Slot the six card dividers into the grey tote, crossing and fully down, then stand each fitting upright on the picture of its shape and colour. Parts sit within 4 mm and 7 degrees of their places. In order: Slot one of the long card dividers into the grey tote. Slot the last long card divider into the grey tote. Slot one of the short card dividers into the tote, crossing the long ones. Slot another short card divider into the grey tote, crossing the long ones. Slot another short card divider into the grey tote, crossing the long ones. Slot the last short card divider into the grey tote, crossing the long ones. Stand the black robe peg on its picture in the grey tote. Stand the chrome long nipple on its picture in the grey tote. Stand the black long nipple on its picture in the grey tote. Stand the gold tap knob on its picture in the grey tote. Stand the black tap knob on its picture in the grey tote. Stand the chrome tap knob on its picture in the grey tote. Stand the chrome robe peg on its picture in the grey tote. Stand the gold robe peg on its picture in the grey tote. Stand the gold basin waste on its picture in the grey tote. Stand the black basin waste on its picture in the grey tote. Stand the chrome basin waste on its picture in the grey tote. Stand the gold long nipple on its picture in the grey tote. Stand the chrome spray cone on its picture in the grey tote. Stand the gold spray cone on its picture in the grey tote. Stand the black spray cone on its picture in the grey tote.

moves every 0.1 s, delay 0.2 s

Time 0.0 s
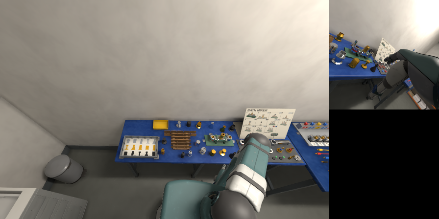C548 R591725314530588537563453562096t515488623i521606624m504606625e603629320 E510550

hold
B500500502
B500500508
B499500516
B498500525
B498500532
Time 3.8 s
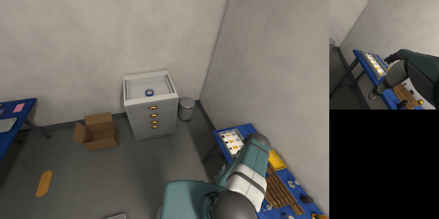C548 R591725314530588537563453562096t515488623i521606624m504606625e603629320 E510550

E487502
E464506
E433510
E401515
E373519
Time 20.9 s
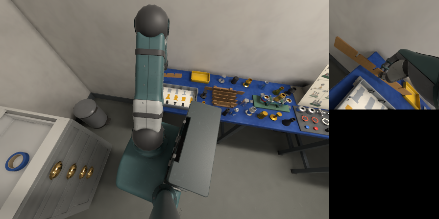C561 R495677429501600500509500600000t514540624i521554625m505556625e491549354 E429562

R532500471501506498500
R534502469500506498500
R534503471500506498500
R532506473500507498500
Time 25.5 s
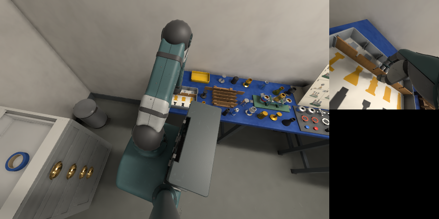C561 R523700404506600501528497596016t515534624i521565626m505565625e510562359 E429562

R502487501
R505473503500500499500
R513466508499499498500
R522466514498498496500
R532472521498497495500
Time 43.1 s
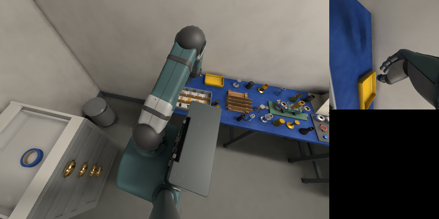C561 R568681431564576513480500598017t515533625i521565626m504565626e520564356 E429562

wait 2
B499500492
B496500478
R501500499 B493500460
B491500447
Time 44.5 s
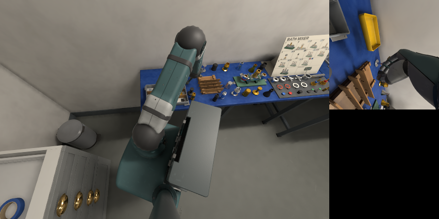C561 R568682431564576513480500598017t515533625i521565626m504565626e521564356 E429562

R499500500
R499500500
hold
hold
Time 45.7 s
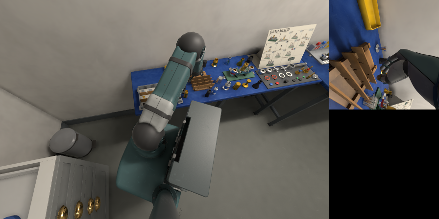C561 R573686439564576513480500598017t515533625i521565626m504565626e523572360 E429562

hold
R499500500
hold
R500501500
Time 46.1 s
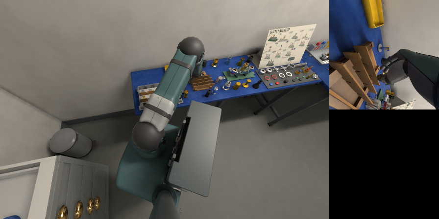C561 R574691441564576513480500598017t515533625i521565626m504565626e524576361 E429562

R501506500
R501512500
R501514500
R500513501
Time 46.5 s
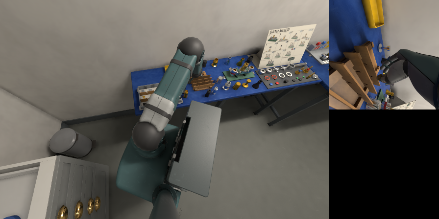C561 R574692441564576513480500598017t515533625i521565626m504565626e524577362 E429562

R500512500
R500510500
R500506500
hold
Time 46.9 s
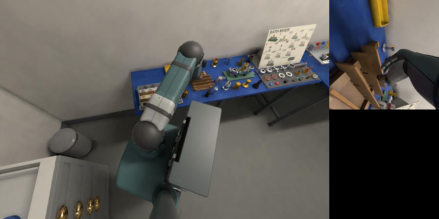C561 R574697441564576513480500598017t515533625i521565626m504565626e525582363 E429562

R499500500
hold
R500500500t500508499i500494500m500493500
Ri500491500m500491500
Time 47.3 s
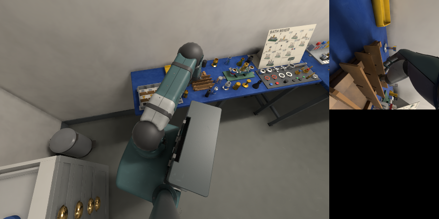C561 R574699441564576513480500598017t515533625i521565626m504565626e525583364 E429562

Ri500491500
hold
Rm500498499
Rt500503499i500497499m500497499
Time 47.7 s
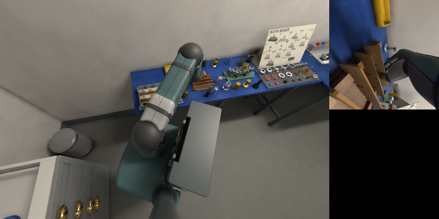C561 R574699441564576513480500598004t515540624i521558626m504558626e525583364 E429562

Rt501504498i501496498m500496499
Rt501505498i501496498m500496499
Rt501506498i500496498
Rt500507497i499496498
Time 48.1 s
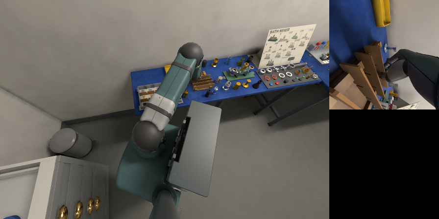C561 R574699441564576513480500598000t515540624i521555626m504556625e525583364 E429562

Rt500509497m500499499
hold
hold
R500491500
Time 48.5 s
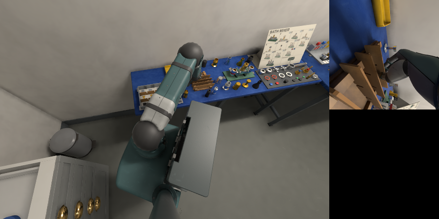C561 R574699441564576513480500598000t516540624i521554625m504555625e525583364 E429562

R500481500
R498470500
R494465501500499500500
R483465505500497500500
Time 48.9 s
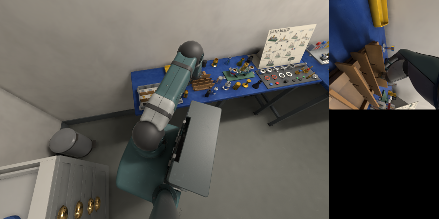C561 R574695441564576513480500598000t515541623i521555625m504556625e524580363 E429562

R470470509500495500500
R459479512499493500500
R453487514499492500500
R453493514500492500500
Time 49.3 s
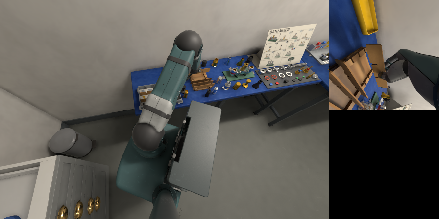C561 R566681443563576516476499597000t515541623i521555625m504556625e519569360 E429562

R456496513500492500500
R465500510500494500500
R476501507500496500500
R487500504
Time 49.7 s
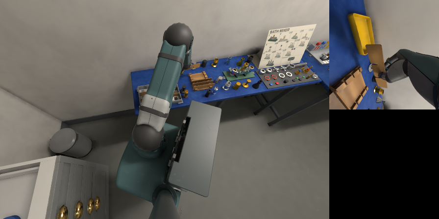C561 R547677449561576523465500594000t515541623i521555625m504556625e510564361 E429562

hold
hold
R499500500500500500500
hold
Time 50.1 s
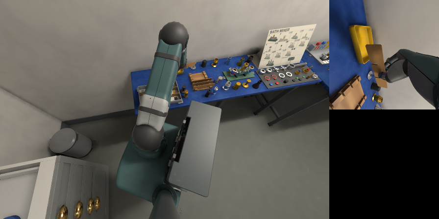C561 R541677451560576525461500592000t515541623i521555625m504556625e507564362 E429562

B497500502
B492500507
B485500513
B479500518
B473499523
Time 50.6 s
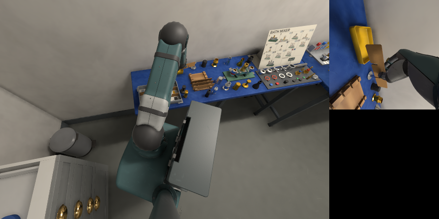C561 R541677451560576525461500592000t515541623i521555625m504556625e508564362 E429562

R500500500 B468499528
B462499532
R500500500 B457499535
B452498541
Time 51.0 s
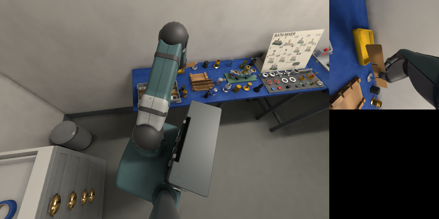C561 R541677451560576526461500592000t515541623i521555625m504556625e507564362 E429562

R499500500 B448498546
B444497549
R500500500500500500500 B439497552
B435497555
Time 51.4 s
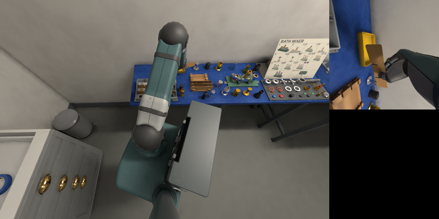C561 R541677451560576526461500592000t515541623i521555625m504556625e507564362 E429562

B433497557
B431496561
R499500501 B429496562
B427496563
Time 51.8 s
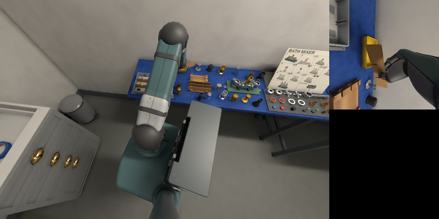C561 R541677451560576526461500592000t515541623i521555625m504556625e509564361 E429562

B425495563
B425495565
B425495563
B425495563
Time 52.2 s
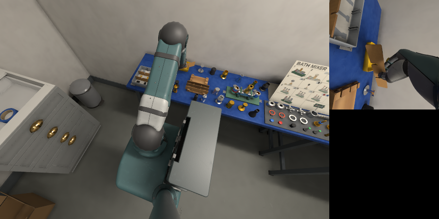C561 R540677451560576526461500592000t515541623i521555625m504556625e507564362 E429562

B426495563
B428495561
B430496559
B432496557
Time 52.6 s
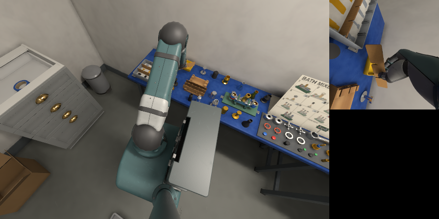C561 R540677451560576526461500592000t515541623i521555625m504556625e509564361 E429562

B435496555
B439496553
B443497548
B446497545
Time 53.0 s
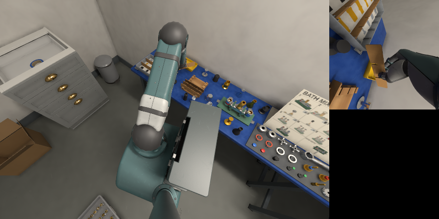C561 R540677451560576526461500592000t515541623i521555625m504556625e507564362 E429562

B450497541
R500500500 B455498537
B461498530
B467499526
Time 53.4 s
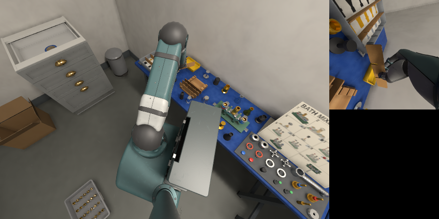C561 R540677451560576526461500592000t515541623i521555625m504556625e507564362 E429562

B472499521
R500500500 B477499516
R501500500 B483499512
B490499507
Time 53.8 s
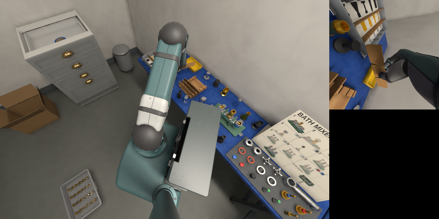C561 R540677451560576526461500592000t515541623i521555625m504556625e507564362 E429562

B496499503
hold
hold
hold
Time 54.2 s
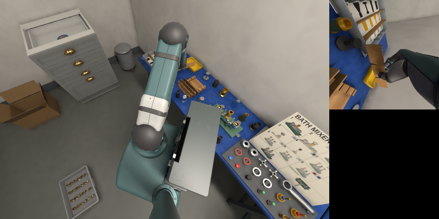C561 R541677451560576526461500592000t515541623i521555625m504556625e507564362 E429562

R489500504501498500500 B500500500
R477500510501496500500
R465500515502494500500
R458500518503493500500
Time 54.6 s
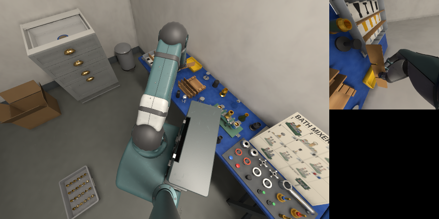C561 R539677452560576527460500592000t515541623i521555625m504556625e506564362 E429562

R455502519503492500500
R456503518502493500500
R459506517502493501500
R462510516502494501500
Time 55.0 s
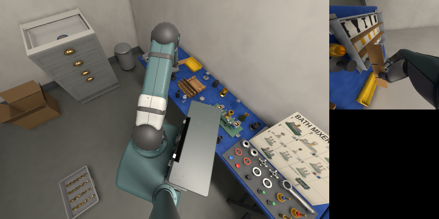C561 R525677458558575534452497588000t515541623i521555625m504556625e499566365 E429562

R467515514502495500500
R474519510502496500500
R484519506
R492516503501499500500
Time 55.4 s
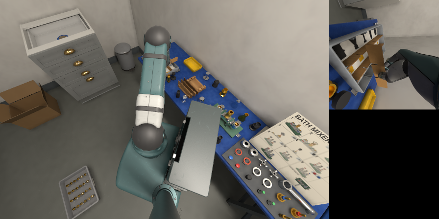C561 R508682467553574541444494582000t515541623i521555625m504556625e493572369 E429562

R497510500
hold
hold
hold
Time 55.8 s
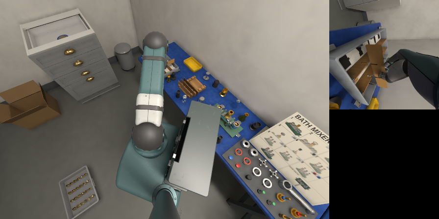C561 R503689468552573544442493581000t515541623i521555625m504556625e491578372 E429562

R500502500
R501504500
R501504500
R501504499
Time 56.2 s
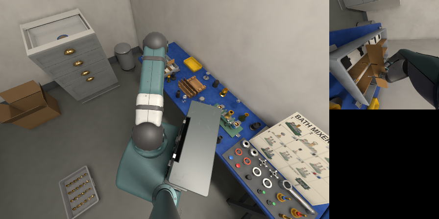C561 R503689468552573544442493581000t515541623i521555625m504556625e491578372 E429562

R500505499
R500505500
R500505500
R500505500
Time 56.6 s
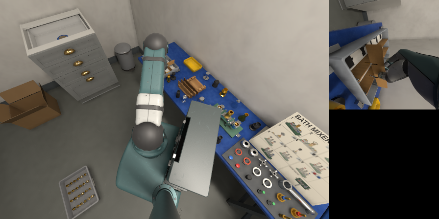C561 R504691468552573544442493581000t515541623i521555625m504556625e491580373 E429562

R500503500
hold
hold
R500506500
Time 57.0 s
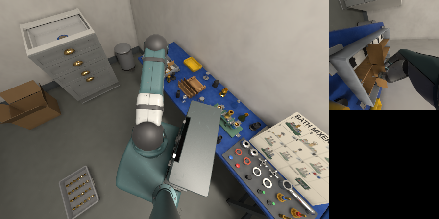C561 R504693468552573544442493581000t515541623i521555625m504556625e491581373 E429562

R500512500
R500514500
R500513500
R499513499
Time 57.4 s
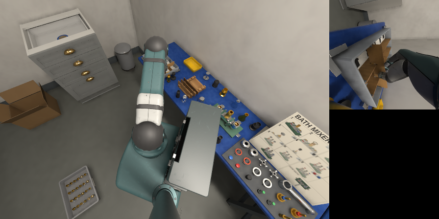C561 R504696468552573544442493581000t515541623i521555625m504556625e491583374 E429562

R499511500
R500506500
R500502500
hold
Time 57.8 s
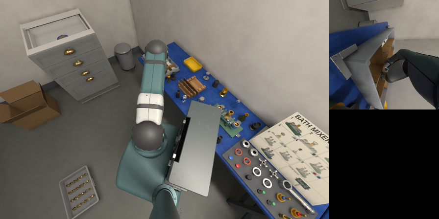C561 R504701468552573544442493581000t515541623i521555625m504556625e491588375 E429562

hold
Rt500489501i500509500m500511500
Rt501483500i499509500m500510499
Rt502484500i498509500m500510499
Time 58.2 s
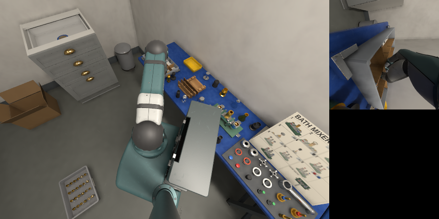C561 R504701468552573544442493581000t515541623i521555625m504556625e491588375 E429562

Rt500495500i500509499m500503500
Rt499504501i501503500m500499501
Rt499507501i501500501
hold
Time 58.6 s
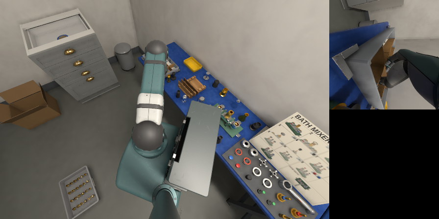C561 R504701468552573544442493581025t516526624i520565624m504567624e491588375 E429562

Rt500503500i500498500
Rt500502500
Ri500499500
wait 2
R501488499
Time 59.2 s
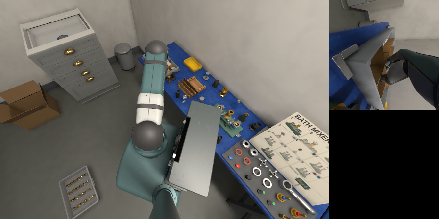C561 R504701468552573544442493581016t515534625i521565625m504565625e491588375 E429562

R503476497
R508468491499501500500
R514467485498502500500
R521471479498504500500
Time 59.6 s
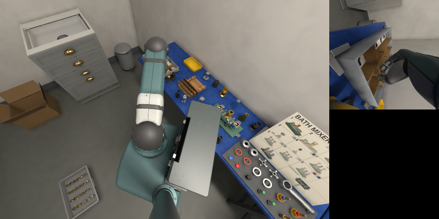C561 R504696468553573544442493581015t515534625i521565625m504565625e492584374 E429562

R527477474498505500500
R531485469497506500500
R533491468496506500500
R532495469497506500500
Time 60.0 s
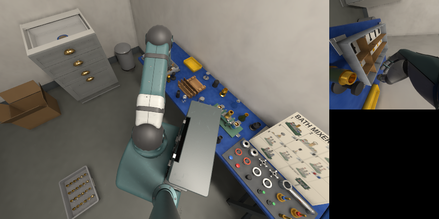C561 R512684459555574539446495584015t515534625i521565625m504565625e495570368 E429562

R529498472497505500500
R522500479498504500500
R515500486499503500500
R509500493
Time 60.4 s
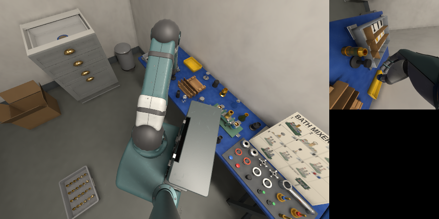C561 R525681445558576531454499589015t515534625i521565625m504565625e501563363 E429562

hold
hold
hold
hold
hold
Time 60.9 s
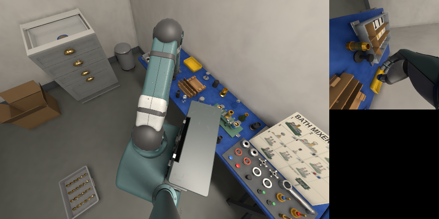C561 R528682442558576529456500590015t515534625i521565625m504565625e503562362 E429562

B503500497
B509500491
B516500484
B522500478
R500500500 B528499473
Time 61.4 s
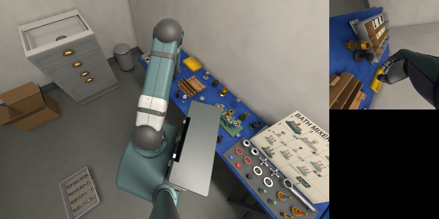C561 R528681442558576529456500590015t515534625i521565625m504565625e503562362 E429562

B534499467
B540499462
R500500500 B546498457
B551498450
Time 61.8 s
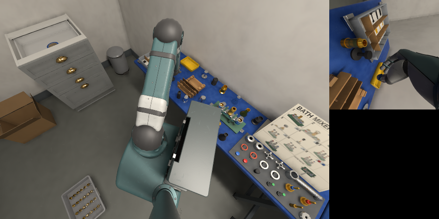C561 R528681442558576529456500590015t515534625i521565625m504565625e503562361 E429562

B556497445
B559497441
B563496438
R500500500500500500500 B566496436
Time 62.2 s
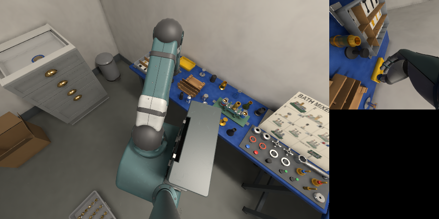C561 R529681442559576529456500590015t515534625i521565625m504565625e504562361 E429562

R501500500 B569496433
B572495430
B573495427
B574495427
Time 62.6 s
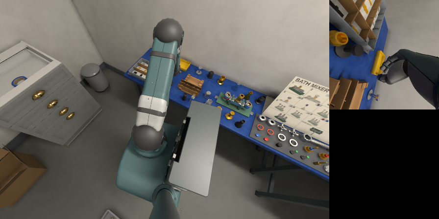C561 R529681442559576529456500590015t515534625i521565625m504565625e505561361 E429562

B574495429
B574495428
B573495428
B572495429
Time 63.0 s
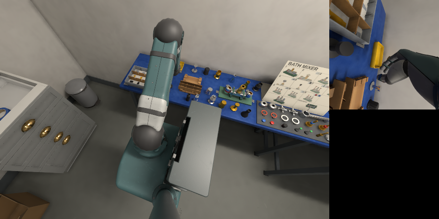C561 R529681442559576529456500590015t515534625i521565625m504565625e505561361 E429562

B570495431
B568495433
B565495437
B561496442
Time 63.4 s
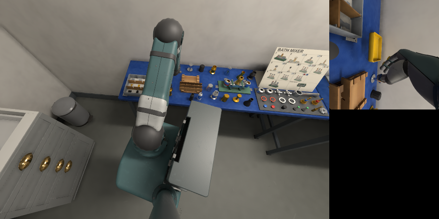C561 R529681442559576529456500590015t515534625i521565625m504565625e505561361 E429562

B558496446
B553497450
R500500500 B548497454
B543497460
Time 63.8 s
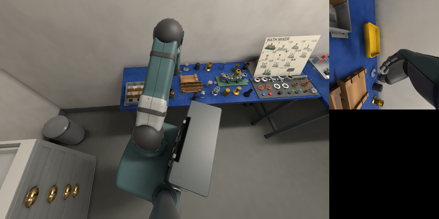C561 R529681442559576529456500590015t515534625i521565625m504565625e504561361 E429562

B537498466
B531498474
R500500500 B525499479
B519499486
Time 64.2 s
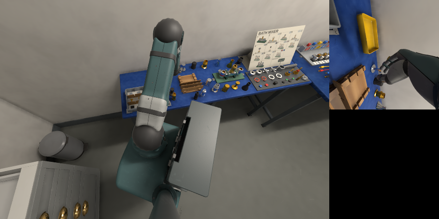C561 R529682442559576529456500590015t515534625i521565625m504565625e504562361 E429562

R499500500 B512499492
B506499496
hold
hold
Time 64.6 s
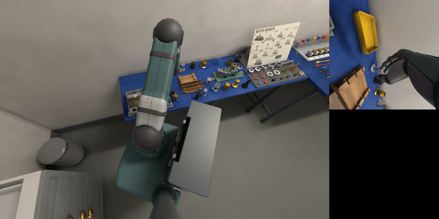C561 R529682442559576529456500590015t515534625i521565625m504565625e503562361 E429562

hold
R510500495500502500500 B500500500
R521500489500504500500
R531501484500506499500
